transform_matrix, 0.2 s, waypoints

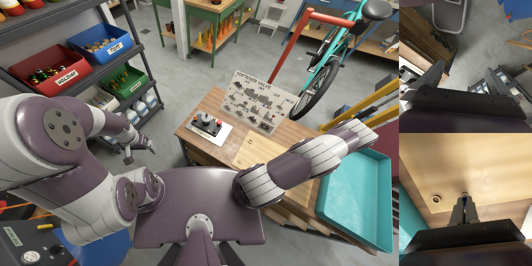R 258 -636 57, 0 1 -100, 56 83 1, 9. L 235 246 281, 0 0 -100, 0 100 0, 94. Base. Camera 6 -5 855, 48 -1 -88, -3 -100 0
right matrix: -0.826 0.564 0.005 0.258 0.564 0.826 0.008 -0.636 0.000 0.009 -1.000 0.057; gripper: 0.009
left matrix: -1.000 0.000 -0.001 0.235 0.000 1.000 0.001 0.246 0.001 0.001 -1.000 0.281; gripper: 0.094
base: 0.000 0.000 0.000

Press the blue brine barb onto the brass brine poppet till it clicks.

right matrix: -0.826 0.564 0.005 0.262 0.564 0.826 0.009 -0.625 0.001 0.010 -1.000 0.075; gripper: 0.000
left matrix: -1.000 0.000 0.000 0.235 0.000 1.000 0.000 0.247 0.000 0.000 -1.000 0.281
